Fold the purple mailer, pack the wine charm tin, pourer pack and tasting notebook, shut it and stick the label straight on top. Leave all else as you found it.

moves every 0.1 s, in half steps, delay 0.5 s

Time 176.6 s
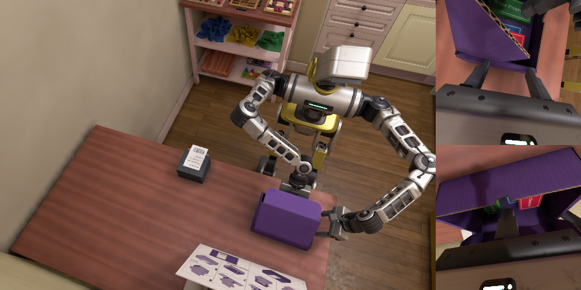C560 R563782340479581445594500465000e518713408 L589783325447582520535500594070e674730359

R490418471509500498500
R479452444509500498500
R475490429509500498500
R475524435509500496500
R482540453509500496500
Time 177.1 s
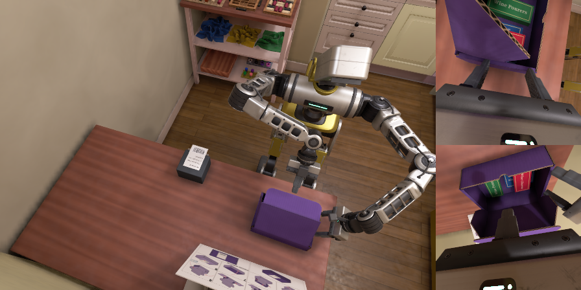C560 R566757350479580444594500465000e517700417 L589783325447582519535500594070e674730359

R490544473
R497540487
R500540498500500500500e498506498
R502544509
R508546520
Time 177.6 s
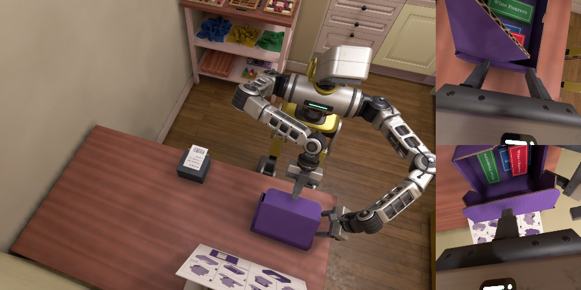C560 R562747338482585451594500466000e520701414 L589783325447582520535500594070e674730359

R510554527
R510556529
R510556529
R509558524
R508556520
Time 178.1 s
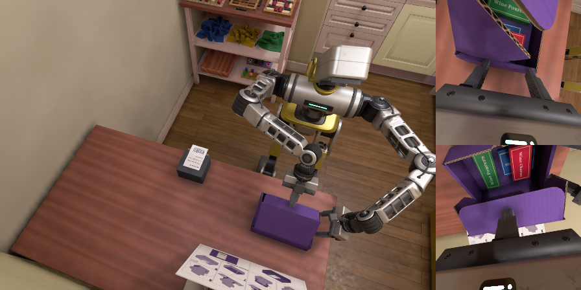C560 R561756335482586452594500465000e520705412 L589783325447582519535500594070e674730359

R507554516
R503550513
R503532507
hold
hold
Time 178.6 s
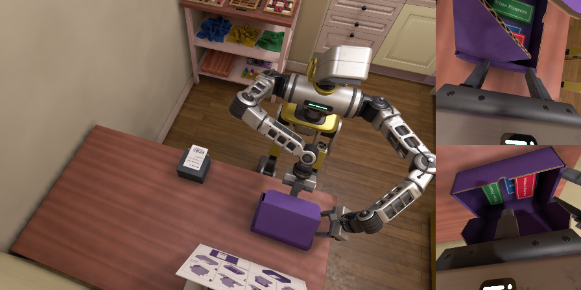C560 R564770343482586453594500465000e517708412 L589783325447582520535500594070e674730359

hold
R476484517491496504536 L504522501
R453466535481490510500 L508512502
R439458538477486513500 L510502502e503486503
R434458529477486513500 L512490503
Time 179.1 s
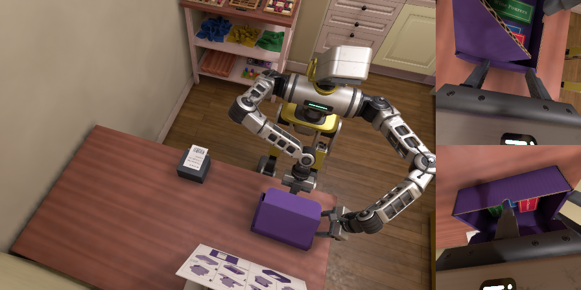C560 R565779347482586453594500465000e517711410 L589783325447582519535500594070e674730359

R430464513477486513500 L508478502
R424470500477486511500 L505474503
R422472491477488511500e447506564 L505476505
R426474490479488512500 L504480509
R454484494486492509500 L503488507
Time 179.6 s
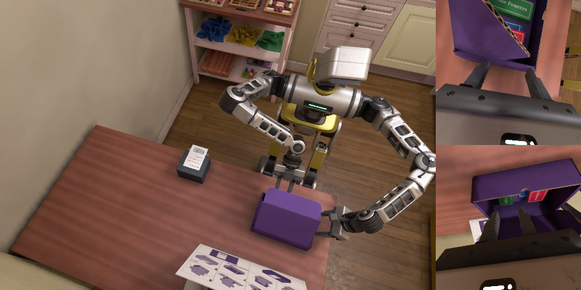C560 R555772353481578440596503473036e508707418 L591783326449584519535500594070e675729359

hold
hold
hold
hold
L500500500
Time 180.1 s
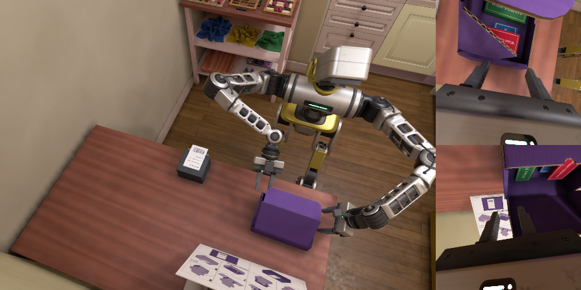C560 R536764353481562423598509483036e493707436 L592777327449584519535500594070e677725360

R500500500
R500498502
hold
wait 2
R499520475499508496488
R497540450499514494500
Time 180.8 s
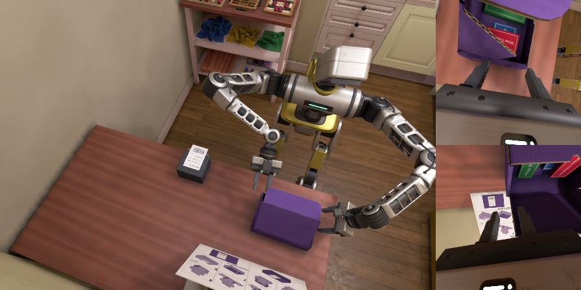C560 R535764353481561423598509483036e492708438 L592777327449584519535500594070e677725360

R494544445
R491534457
R493518478498500500500
hold
R500500500
R500500500500500500476
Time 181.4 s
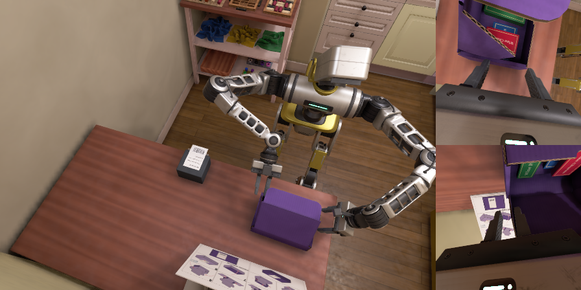C560 R535768348479561424597507478024e494710433 L592777327449584519535500594070e677725360

hold
hold
hold
R502500500500502500500 L498500502
R507500497499512496500 L491500502
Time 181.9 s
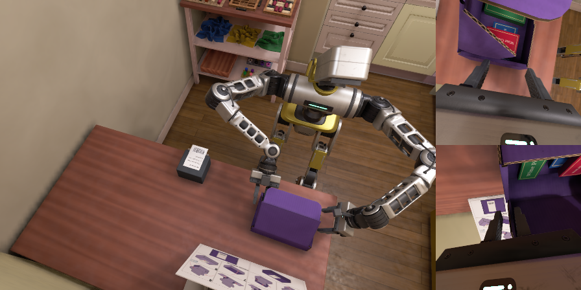C560 R533772342478560423597506477024e495713429 L592777327449584519535500594070e677725360

R511500496496522491500 L485500505
R513500495496526489500 L482500506
R513502495494526489500 L482502508
R510508500488516497500 L487502505
R505516503480506506500 L496504501
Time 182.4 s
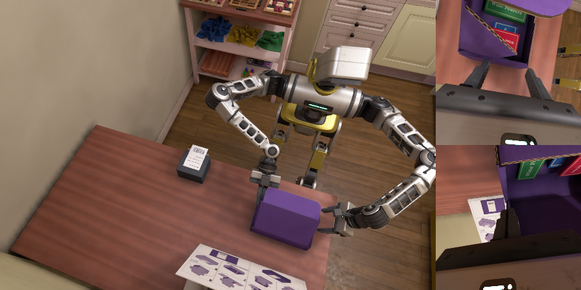C560 R533772342478561424597506477002e495713429 L592777327449584519535500594070e677725360

R503520507477500509500
R503520507477498509500 L500504500
R503520507477498509500e507520485 L500504500
R503518507479498510500 L502504500
R501510504489498506500 L502502500
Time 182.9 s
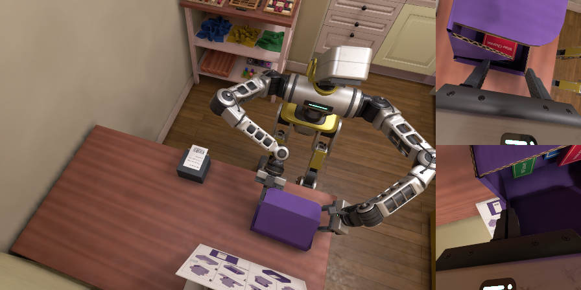C560 R536773341468558425591496458002e500715422 L588777329449584519535500594070e675725360

R502504502
hold
hold
L514476493500502500470
L526448485498504498500
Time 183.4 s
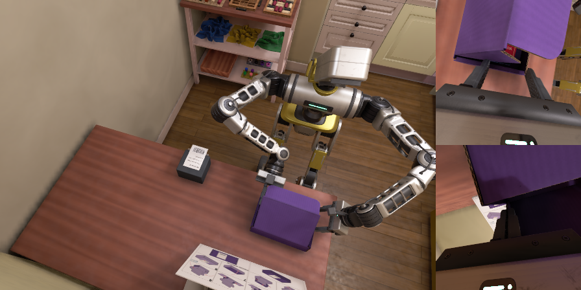C560 R537778343464537415591495459002e501721418 L588778329449584519535500594070e675726360

L523424491492502492500
L508416502487500485500e493442515
L489420512484498480500e475434513
L469434518484498480500e459440511
L443462524484498480500
L422488528484498480500
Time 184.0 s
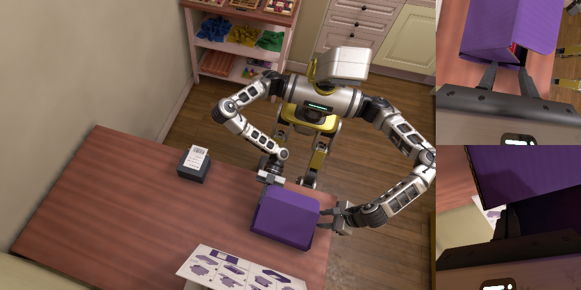C560 R537778343464536414591495460002e501722418 L591773327450584519536500593040e676724360

L411500532484498480500
L413502532483498482500
L428512527488500491500
L445522519490500500500
L467532501484500507500
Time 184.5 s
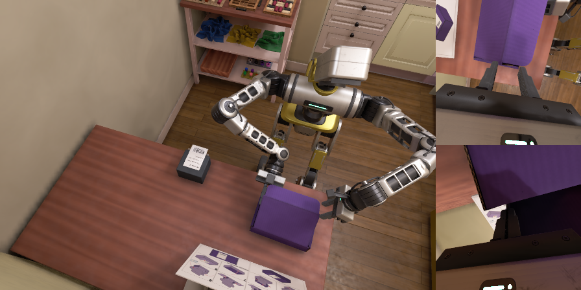C560 R537778343464536414591495460002e501722418 L586754330464593506535508593040e668709363

L483534486477500509500e506494501
L491536476489500506500e498506498
L490536471504500501500
L493528478507500497500
hold
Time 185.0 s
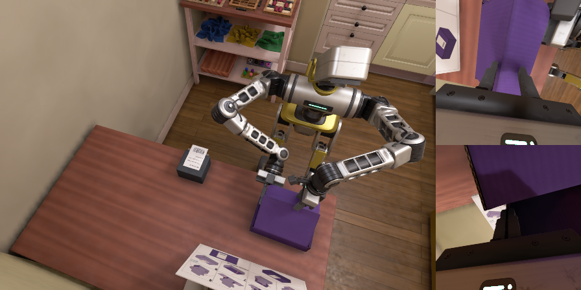C560 R537778343464536414592495460002e501722418 L565757338475597494536515592040e647704365

hold
L500504498500500500497
R500500500500500500516 L500504498500500500496
L502504498
hold
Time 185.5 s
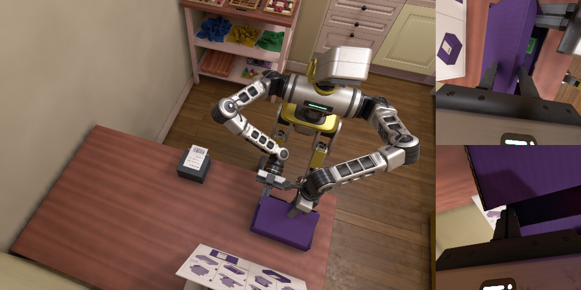C560 R537778343464536414591495460002e501722418 L562765333473595487535522591041e645707364

R500500500
R500498502
R504492519502498502500
R506486536
R509484543501496504500
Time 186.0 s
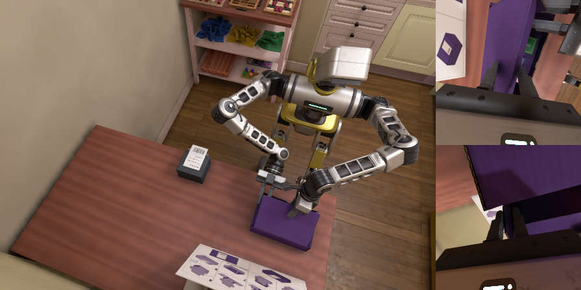C560 R537778343464535414591495460018e501722418 L562765333473595487535523591038e644707364

R507482542502498500508
R488482538503504478500
R468482532504510456500 L502506498500500500500
R459480530504514444500 L505512505489500504500
R461480530505516442500 L508522512476500509503
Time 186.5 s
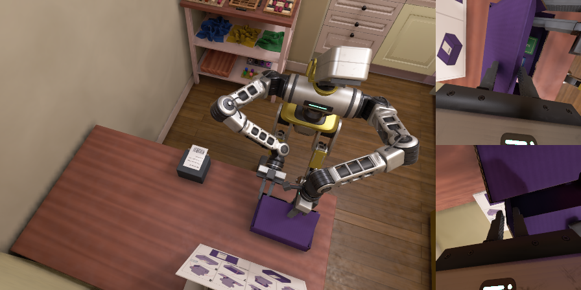C560 R538776349465536414592497461018e500721419 L562765333472595487535523591038e645707364

R461482530504514444500 L507526514471500510500
R461480530504514444500 L507526514471500510497
R458480532505514442500 L507528514471500510500
R458482534504514446508 L509530516471500512500
R450492549502510455500 L509530516471500510500e498486508
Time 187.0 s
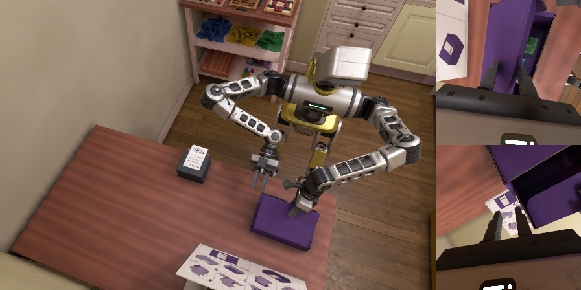C560 R532771358472548417584470454026e490719434 L562766334470594481535529589040e646706364

R443504565501508467500 L507528516476500509503e499504496
R437510574500506473500 L506520511498498502500
R436510576500504473500 L504510509520498492500
R434508576502506474500 L505502505532498486500
R435508574502506474500e545570610 L505504505534500487500
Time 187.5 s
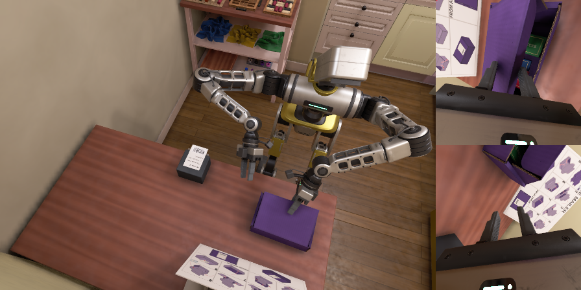C560 R521766368491561421552435444034e479725461 L564773338460581456530557577041e651699368

R437510574502506474500 L503506505534500487500
R439510575500504473500 L503508505534500485500
R437512574502504474500 L503510505534500485503
R437510572502504474500e549544550 L503512505534500487507
R439508573500504473500e545540538 L503514505534500487500
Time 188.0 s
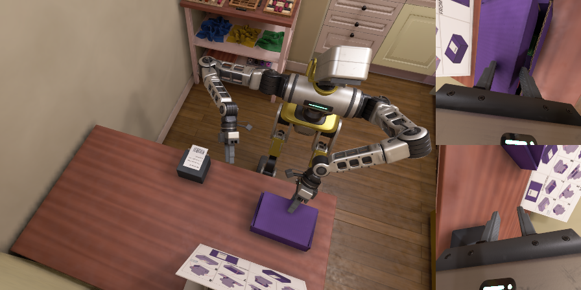C560 R504768388502562421530425442034e482741497 L565776340463585463531549581045e651700367

R437508574500506473500e539534529 L503514505534500487500
R437508574502506474500e530524521 L503518507533500489500
R441508571502504474500e520516513 L503520507529500490500
R451506557500504480500e511508506 L501516504518500494500
R464506541501504486500 L501510504
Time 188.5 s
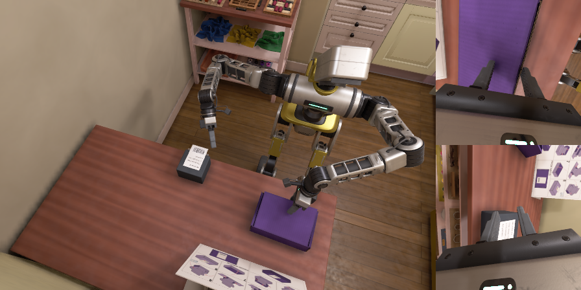C560 R487770408514559421508420441034e497756517 L566777342474596490536519592052e649707363

R483502521500502492500
R494502507
hold
hold
L502510502507500495500
